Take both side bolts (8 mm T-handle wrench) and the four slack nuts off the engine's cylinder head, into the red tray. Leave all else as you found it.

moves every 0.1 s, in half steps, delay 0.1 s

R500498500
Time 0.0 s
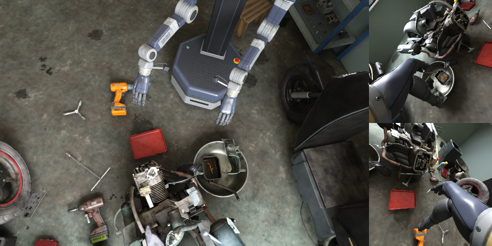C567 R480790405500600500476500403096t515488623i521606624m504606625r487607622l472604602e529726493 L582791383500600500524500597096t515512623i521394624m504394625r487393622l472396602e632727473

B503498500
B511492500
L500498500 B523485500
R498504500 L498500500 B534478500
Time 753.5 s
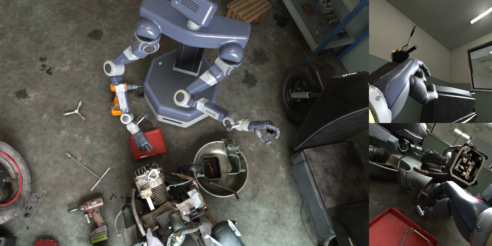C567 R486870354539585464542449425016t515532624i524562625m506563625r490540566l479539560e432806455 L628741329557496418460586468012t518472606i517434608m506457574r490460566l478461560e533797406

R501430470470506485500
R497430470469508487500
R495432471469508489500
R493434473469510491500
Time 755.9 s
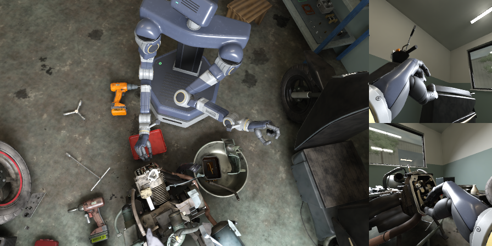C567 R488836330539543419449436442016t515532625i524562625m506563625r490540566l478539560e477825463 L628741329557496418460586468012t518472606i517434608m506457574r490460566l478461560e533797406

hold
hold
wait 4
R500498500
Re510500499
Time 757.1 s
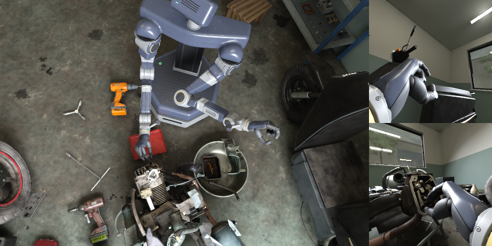C567 R488836330539543418449437442016t515532625i524562625m506563625r490540566l478539560e478825463 L628741329557496418460586468012t518472606i517434608m506457574r490460566l478461560e533797406

hold
R503504492i500499500m500499500
R506510483500500498500
R508510481
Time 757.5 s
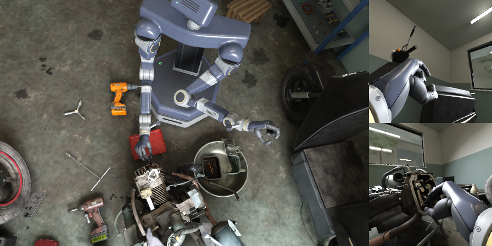C567 R488837329539543418448437442016t515531625i524562625m506562625r490540566l478539560e478825462 L628741329557496418460586468012t518472606i517434608m506457574r490460566l478461560e533797406

R508506485
R505504489
R503504492
R502502496
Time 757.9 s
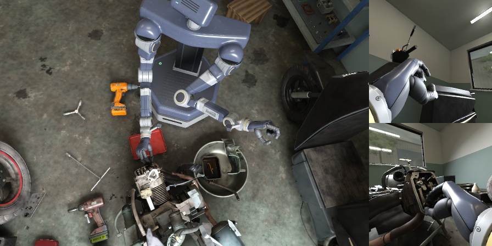C567 R490839325539543419448437442015t515531625i524561625m506562625r490540566l478539560e475825458 L628741329557496418460586468012t518472606i517434608m506457574r490460566l478461560e533797406

R502500498
hold
hold
R500498500t500505500i500497500m500497500
Ri500496500m500496500
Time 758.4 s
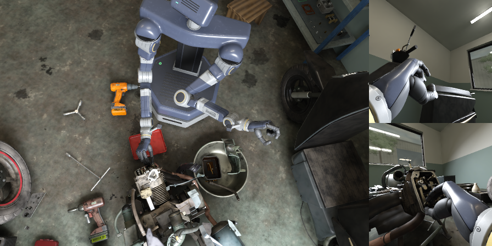C567 R490839325539543418448437442015t515531625i524561625m506562625r490540566l478539560e475825457 L628741329557496418460586468012t518472606i517434608m506457574r490460566l478461560e533797406

Rt500506500i500496500m500496500
Rt500506499i500495500m500496500
Rt500500499i500501500m500498500
Rt501507498i499498499m500498499r500500499l501500499
Rt501514495i499495497m499495497r500500497l501500497
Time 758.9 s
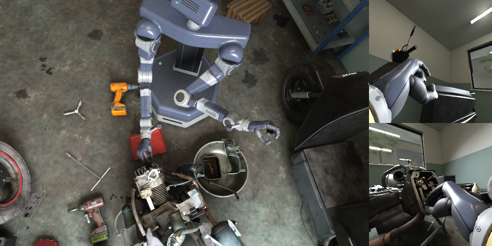C567 R490839325539543418448437442008t515535625i524558626m506558626r490540566l478539560e475825457 L628741329557496418460586468012t518472606i517434608m506457574r490460566l478461560e533797406

Rt501516495i499493498m499494497
Rm500493497r500500497l501500497
Rr500500497l501501497
Rt502514495m500493496
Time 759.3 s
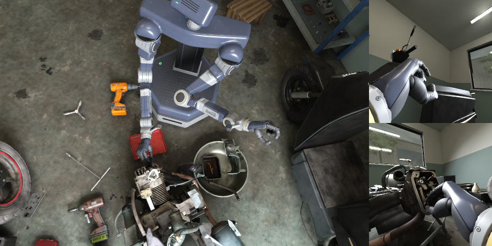C567 R490839325539543418448437442006t515537624i524557625m506558625r490540562l479539556e475825457 L628741329557496418460586468012t518472606i517434608m506457574r490460566l478461560e533797406

Ri498493497r500500497l500500498
Rt502511496i498495498m499494497l500500498
R500498500500498504500r500501497l500500498
R498498500490490521500i499495498l500501498
R498498500482480538500r500501498
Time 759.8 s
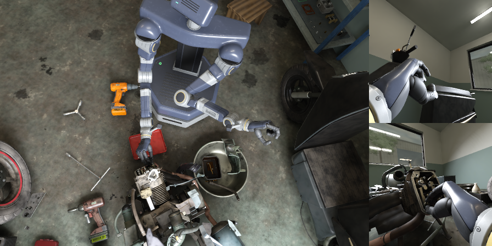C567 R490839325539543419449436442006t514537624i523557625m506558625r490540559l479540553e475824457 L628741329557496418460586468012t518472606i517434608m506457574r490460566l478461560e533797406

R498498500477476548500t502513496i499494498r500501498l500501499
R500498500472470555500t503515495i499492497m500495497r500501499l500501499e453490473
R500498500466460571500t502517494i498491497m500495498r500501499
R500498500461454584500r499502499
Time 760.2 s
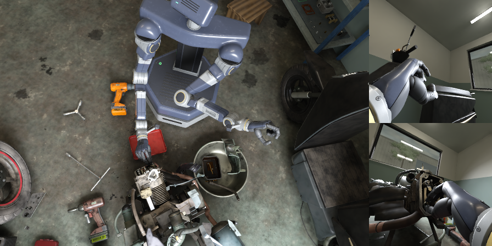C567 R490839325538542418485415449005t516537624i524558625m506556624r490541556l478541551e466823453 L628741329557496418460586468012t518472606i517434608m506457574r490460566l478461560e533797406

R498498500458454588500t500515494m500497499l500501500
R500496500458454588500t498514495
R500496500458452588500i498490496
R502496500458452588500
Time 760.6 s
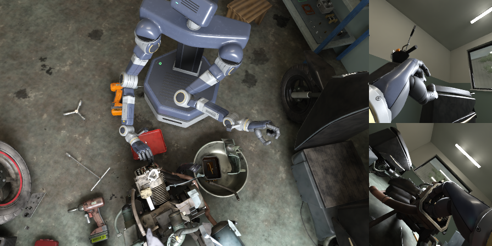C567 R489839325539543418554418482002t518539624i523558625m505554623r489543556l478542551e451815441 L628741329557496418460586468012t518472606i517434608m506457574r490460566l478461560e533797406

R502498500458454588500
R502498500458454588500
R502498500458454588500t497514494
R502498502458454588500
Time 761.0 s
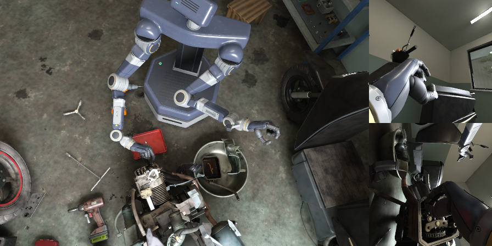C567 R489839324539543418591471529002t518539624i523557625m505554623r489543556l478542551e439803429 L628741329557496418460586468012t518472606i517434608m506457574r490460566l478461560e533797406

R502500502460454588500
R502500502460454588500
R502500502458454588500t496515495i499491497m501499500
R502500502458454588500
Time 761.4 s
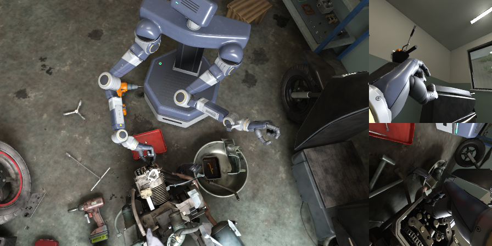C567 R489838324539543418570543556002t517538624i523557625m505554623r489543556l478542551e431788421 L628741329557496418460586468012t518472606i517434608m506457574r490460566l478461560e533797406

R502500502460454588500
R500502500460454586500
R500502500458454586500
R500500500466464571500t500509497i499497499m500499500
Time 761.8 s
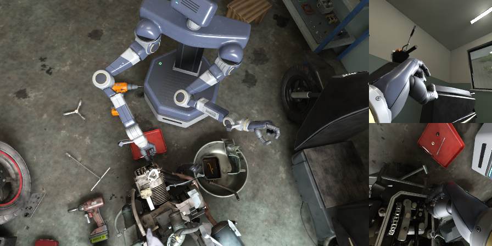C567 R490838324539543419504587549002t514538624i524555625m506554624r489543556l478542551e429770412 L628741329557496418460586468012t518472606i517434608m506457574r490460566l478461560e533797406

R500500500482482536500t501501500i500501500m500499500
Rt501499500i500502500m500501500
Rt500498500i500503500m500503500
Rt500497499i500504500m500505500
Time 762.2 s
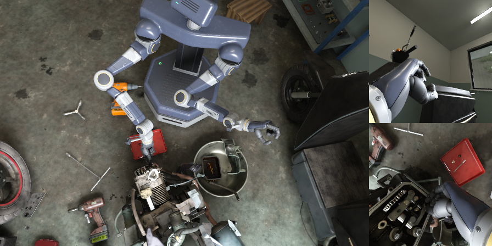C567 R490838325540543419467589531005t515536625i524557625m506554624r489543556l478542551e431762407 L628741329557496418460586468012t518472606i517434608m506457574r490460566l478461560e533797406

Rt500497499m500505500
hold
Rt500498500
Ri500501500m500501501r500499502l500500503
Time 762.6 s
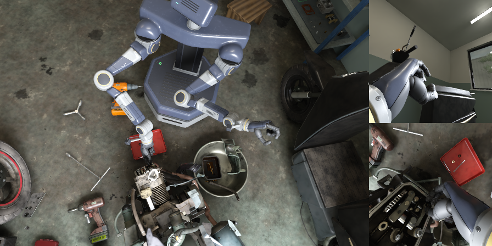C567 R489839324539543419468589532013t514532624i524561625m506560624r489543556l478542551e431762407 L628741329557496418460586468012t518472606i517434608m506457574r490460566l478461560e533797406

Rr500498506l501498505
Rm501501501r500499504l501497506
Rr500499506l501499503
Rr500499505l500500502
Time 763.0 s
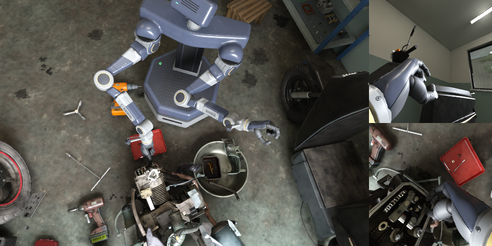C567 R490839324539543419469589532015t514531624i524561625m506561625r490542561l478540556e431762407 L628741329557496418460586468012t518472606i517434608m506457574r490460566l478461560e533797406

R500498502505506490500t501500500m500501500r500498503l500500502
R500498502513516471500i500501500r500500502
R498498504524526448500
R498498504534538427500l501500501
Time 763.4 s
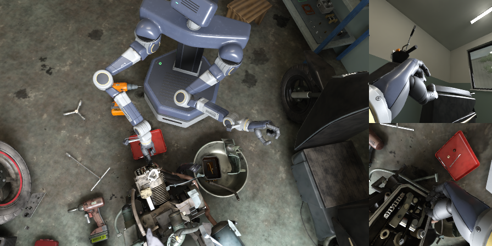C567 R490839325539543418485590540016t515531624i524562625m506562625r490540565l478540559e430763408 L628741329557496418460586468012t518472606i517434608m506457574r490460566l478461560e533797406

R498498502541544416500
R500498500542546412500l501499501
R502498500542546410500
R500500500542546410500
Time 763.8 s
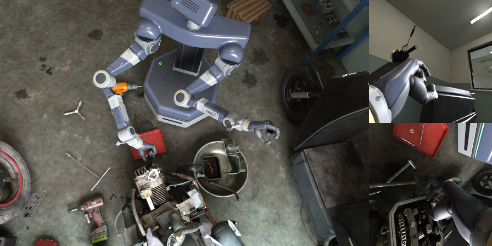C567 R489838325539544419553562558016t515531624i524562625m506562625r490541566l479539560e428778417 L628741329557496418460586468012t518472606i517434608m506457574r490460566l478461560e533797406

R500500500542548410500
R500500502542548412500
R502500502540546412500
R502500502540546412500
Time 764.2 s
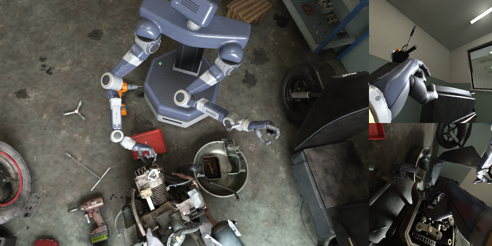C567 R489839325539544419591493540016t515531624i524562625m506562625r490541566l479539560e434795426 L628741329557496418460586468012t518472606i517434608m506457574r490460566l478461560e533797406

R502500502542548412500
R500500502542548412500
R502498500540546412500
R502498500540546412500
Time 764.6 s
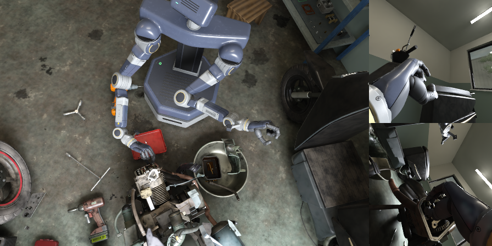C567 R489839325539543419570429496016t515531624i524562625m506562625r490541566l479539560e444810436 L628741329557496418460586468012t518472606i517434608m506457574r490460566l478461560e533797406

R502500502542548412500
R502500502542548412500
R504498500540546414500
R504496500537544420500
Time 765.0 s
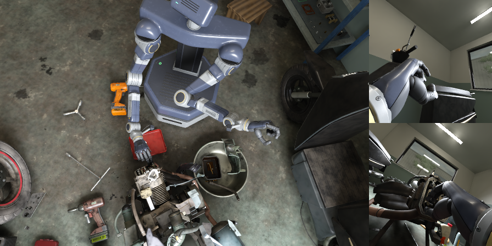C567 R489839325539543419503411454016t515531624i524562625m506562625r490541566l479539560e459821449 L628741329557496418460586468012t518472606i517434608m506457574r490460566l478461560e533797406

R502496502534540427500
R502498502526530445500
R502498502520522462500
R502498500515516471500
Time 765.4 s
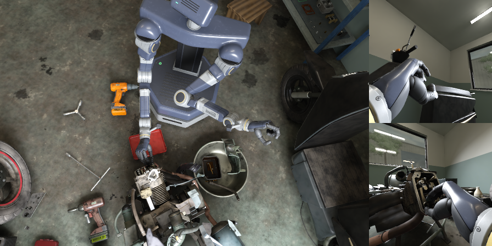C567 R489839325539543418450436442016t515531624i524562625m506562625r490541566l479539560e474825457 L628741329557496418460586468012t518472606i517434608m506457574r490460566l478461560e533797406

R504500498508508485500
Rt500504500i500497500m500496500
R498498498
Rt500504500i500496500m500496500
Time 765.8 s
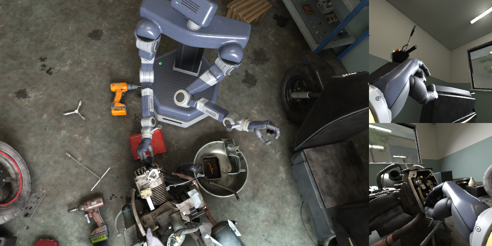C567 R490839325539543419441444442012t515533624i524561625m506560625r490541566l479539560e478825458 L628741329557496418460586468012t518472606i517434608m506457574r490460566l478461560e533797406

Rt500504500i500496500m500496500
Ri500496500m500496500
Rt500499500i499501500m500495500
Rt500504498i499498499m500498499l500500499
Rt501512496i499495498m499497497r500500497l500500498
Rt501515496i499493498m499495497l501500497
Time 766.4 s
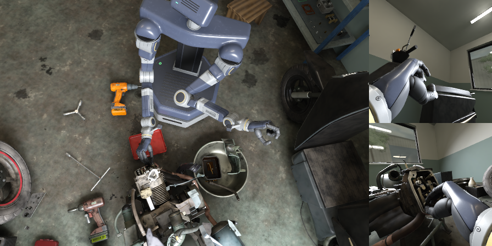C567 R490839325539543419441444442007t515535624i524559625m507556626r490541566l479539560e477825458 L628741329557496418460586468012t518472606i517434608m506457574r490460566l478461560e533797406

Rt501511496i499494498r500500497
Rt501510497r500500497l501501497
hold
Rr500500497l500500498
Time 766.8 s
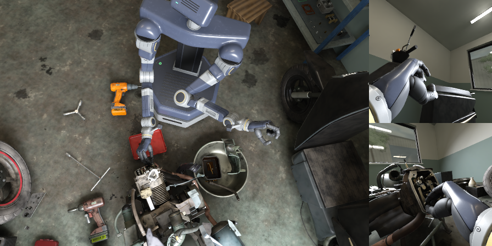C567 R490839325539543419441444442004t515538624i524557625m506556625r490540562l479539556e478825458 L628741329557496418460586468012t518472606i517434608m506457574r490460566l478461560e533797406

Rm500495497r500501497l500500498
hold
R500498500498498504500r500501497l500501498
R498498500490490517500
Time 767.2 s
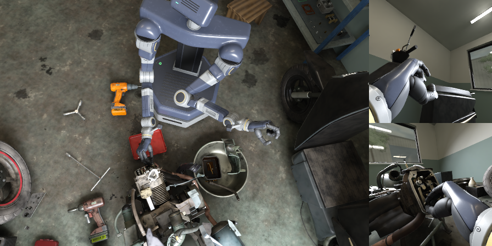C567 R490839325539543419441444442004t515538624i524557625m506556625r490541559l479540553e477825458 L628741329557496418460586468012t518472606i517434608m506457574r490460566l478461560e533797406

R498498500485484530500
R500496500482480538500r500501499l500501499
R500496500480478540500t500513495i498494498m500494497
R500496500472470555500t500514495i498493498r500501499l500501499e441486473
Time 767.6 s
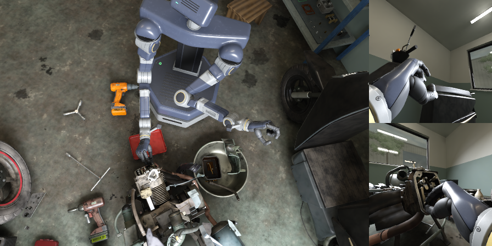C567 R490839325539543419460428443004t516538624i524557625m506556625r490542557l478541552e473824456 L628741329557496418460586468012t518472606i517434608m506457574r490460566l478461560e533797406

R500496500464462572500t500515495m500493497
R500498502461456580500
R500498502461456582500t500515494
R500498500461456582500
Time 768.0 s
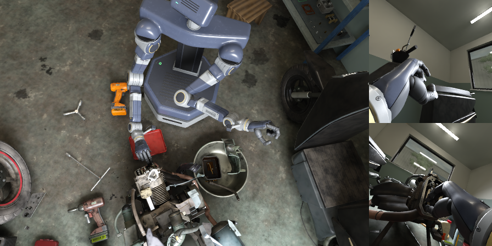C567 R489839325539543418515410460004t516538624i524558625m506556625r490543556l478542551e459820448 L628741329557496418460586468012t518472606i517434608m506457574r490460566l478461560e533797406

R502498500461456582500
R502498500463456582500
R502498500463458582500t499513495m500493496
R502500502463458580500
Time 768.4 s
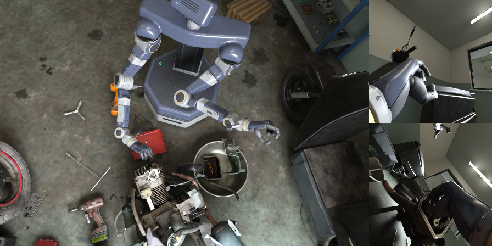C567 R489839324539543418574432500004t516538624i524558625m506556625r490543556l478542551e445810436 L628741329557496418460586468012t518472606i517434608m506457574r490460566l478461560e533797406

R502500502463456580500
R502500502463456582500
R502500502461456582500
R502500502461456582500
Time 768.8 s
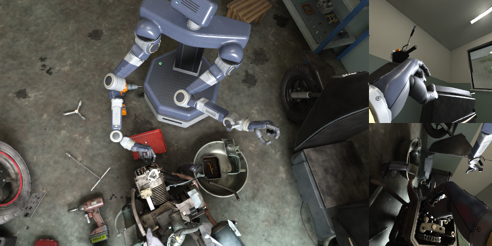C567 R489839324539543419591492540004t516538624i524557625m506556625r490543556l478542551e436798426 L628741329557496418460586468012t518472606i517434608m506457574r490460566l478461560e533797406

R502500502463458582500e470426464
R500502502463458582500
R500502502461458580500
R500502502461458580500
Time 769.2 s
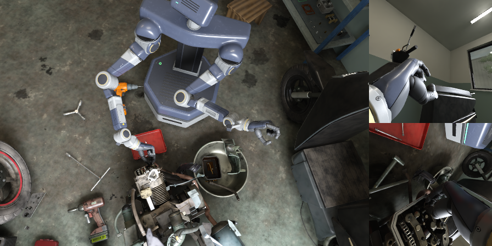C567 R490838324539543419558557558004t515538624i524557625m506556625r490543556l478542551e429782419 L628741329557496418460586468012t518472606i517434608m506457574r490460566l478461560e533797406

R500500500461458582500
R500500500463458582500
R500500502463460576500t500512496i499496498m500495497
R500498500474474550500t500505499i500498500m500498499
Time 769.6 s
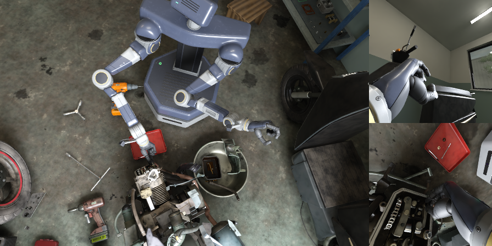C567 R490839324539543419493589544004t515537624i523556625m506555625r490543556l478542551e430763409 L628741329557496418460586468012t518472606i517434608m506457574r490460566l478461560e533797406

Rt500499500i500501500m500501500
Rt500498500i500502500m500502500
Rt500497500i500503500m500503500
R502498500500502498500t500497500i500503500m500503500
